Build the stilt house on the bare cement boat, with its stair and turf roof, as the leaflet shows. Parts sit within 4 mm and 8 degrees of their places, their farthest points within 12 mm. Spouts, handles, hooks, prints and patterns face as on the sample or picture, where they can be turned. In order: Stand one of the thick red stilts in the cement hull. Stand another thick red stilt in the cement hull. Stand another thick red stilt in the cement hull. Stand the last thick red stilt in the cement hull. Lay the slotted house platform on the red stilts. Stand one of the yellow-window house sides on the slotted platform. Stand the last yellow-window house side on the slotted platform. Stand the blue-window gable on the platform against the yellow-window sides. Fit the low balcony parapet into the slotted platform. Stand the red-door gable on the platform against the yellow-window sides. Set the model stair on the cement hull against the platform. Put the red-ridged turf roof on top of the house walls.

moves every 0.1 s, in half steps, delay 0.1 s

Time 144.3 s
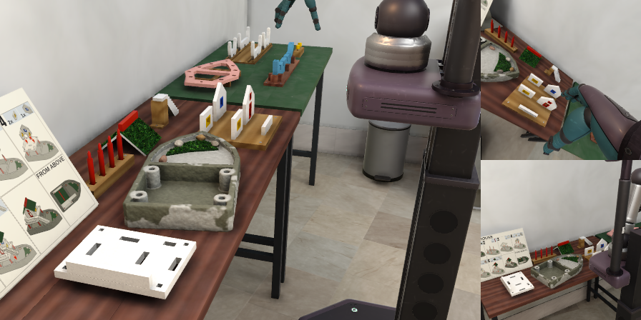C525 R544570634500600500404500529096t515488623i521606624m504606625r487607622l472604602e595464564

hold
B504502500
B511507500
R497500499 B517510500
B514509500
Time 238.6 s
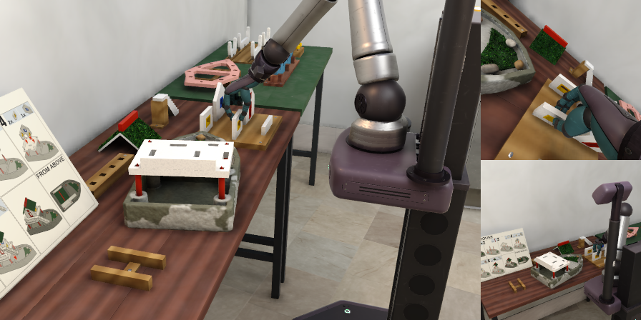C525 R500637621500600500404500527010t515533624i524557626m506559625r490540566l479539559e571519578

Ri500501499m500495500
Rt500506498i499496499m500499499r500500499
Rt501514496i499493499m500498498r500500497l500500498
Rt501518495i498491498m500496497l500500497
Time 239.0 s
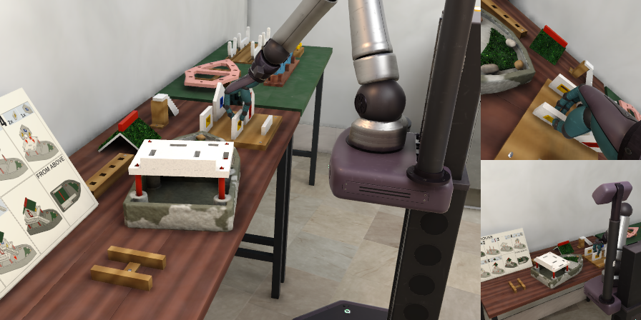C525 R500637621500600500404500527008t515533624i524556625m506557625r490540565l479539559e571519578

Rm500494497r500500497
Rt501514496i498491497r500500497l501501497
Rr500500497
Rr500500497l501501498
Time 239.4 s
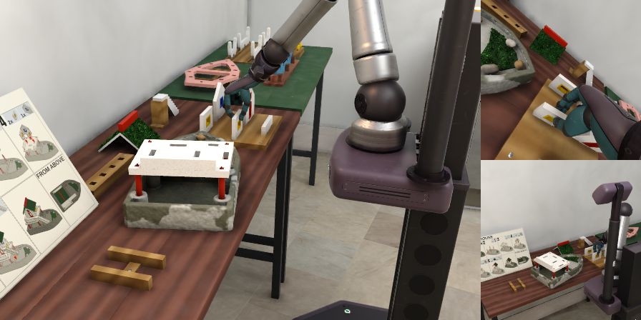C525 R500637621500600500404500527007t515534624i523556626m507557625r490540561l479540555e571519578

Rt502514495m499494497r500500497l500500498
hold
R502498499r500501497l500500498
R502484499
R502468499
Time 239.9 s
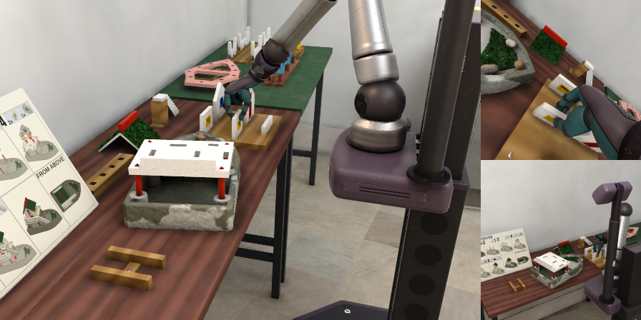C525 R500637621500600500404500527007t515534624i523556626m506557625r490541557l479540552e571519578

R500446496500498500500r499501499l500501499
R498430490500494500500
R495420476500490500500
R490416463500484500500r500501499l500501499
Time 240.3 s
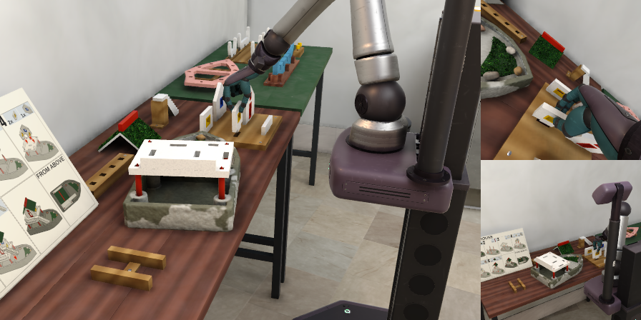C525 R499627620500600500403500525007t515535624i523556626m506557625r490542557l478541551e571516570

R485418446500476500500
R481424432500470500500
R476430415500462500500
R472436404500456500500
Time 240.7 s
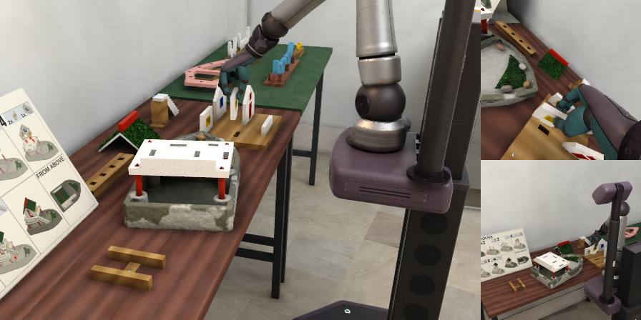C525 R496615610500600500401500510007t515535624i523556626m506557625r490542556l478542551e574512560

R469444396500452500500
R467452392500450500500
R469460390500450500500
R468466388498450501500i498490496m500495498r500501500
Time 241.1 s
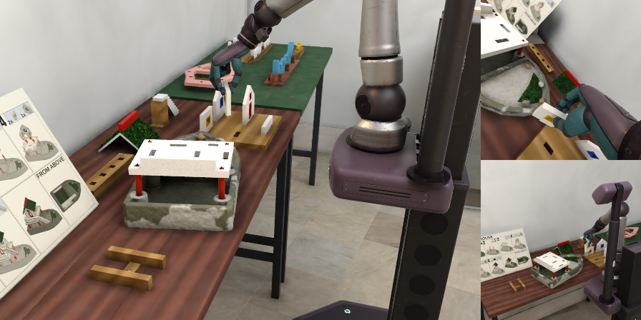C525 R491607593500600500401500484007t515535624i523556626m506557625r490542556l478542551e577511554

R468472388498450501500
R468476388498450501500
R469478390500450500500
R466480389500450500500
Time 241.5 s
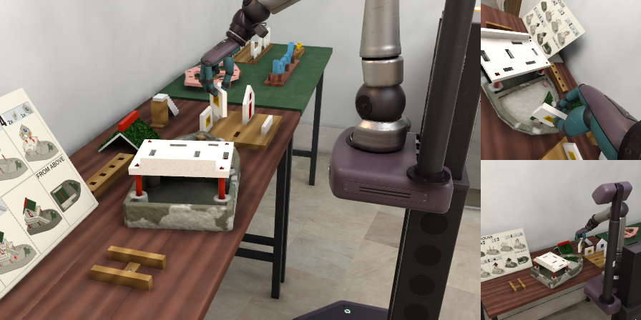C525 R486603576500600500409500458007t515534624i523556626m507557625r490543556l478542551e576510552

R466482389500450500500
R467486391498450501500
R469486392498452501500
R470488393498452501500
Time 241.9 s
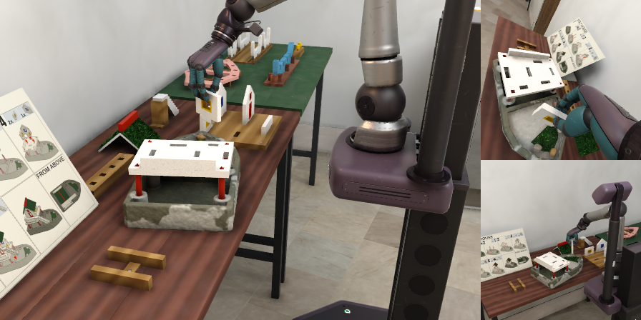C525 R480601558500600500424500435007t515534624i523556626m507557625r490543556l478542551e573511553

R470488400500456500500
R473490405500458500500
R473490407500458500500
R473490405498458501500
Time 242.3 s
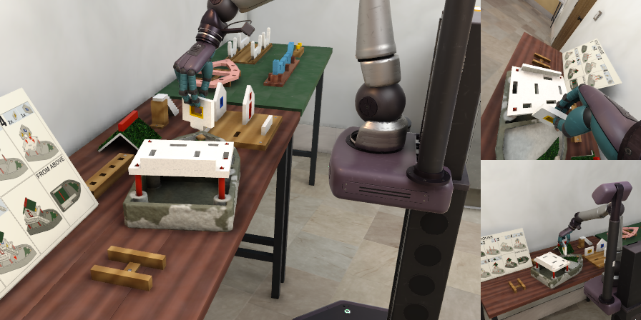C525 R475599543500600501442501418007t515534624i523556626m507557625r490543556l478542551e568512555

R471492402498456501500
R470494398498454501500
R470496393498452501500
R470498393500452500500
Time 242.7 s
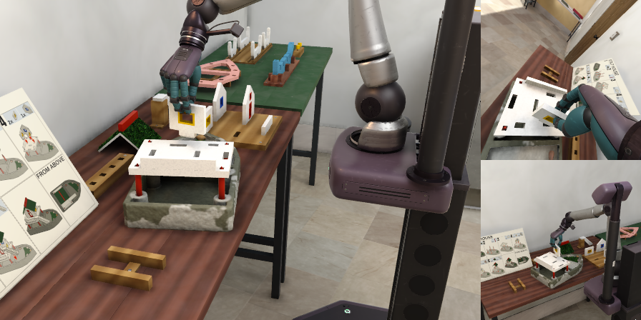C525 R470598527500600500464500407007t515534624i523556626m507557625r490543556l478542551e559515558

R472502397500454500500
R473508405501458502500
R478516425499466503500
R485520448498476501500
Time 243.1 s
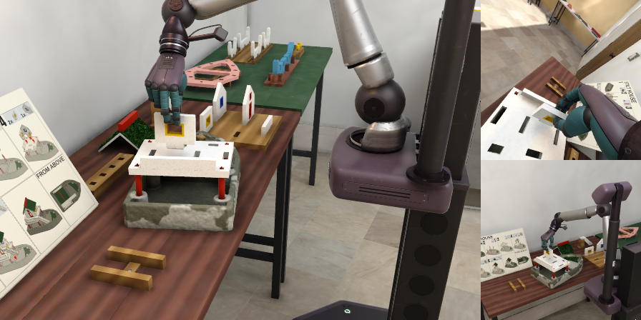C525 R465599511500600500487500401007t515534624i523556626m507557625r490543556l478542551e547520559

R492516471498486501500
hold
Rt503514496
hold
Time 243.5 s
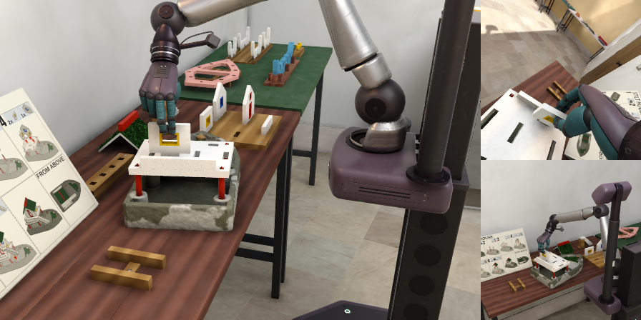C525 R464602507500600500493500400007t515534624i523556626m507557625r490543556l478542551e543522559

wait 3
R503498503
R504498505
hold
hold
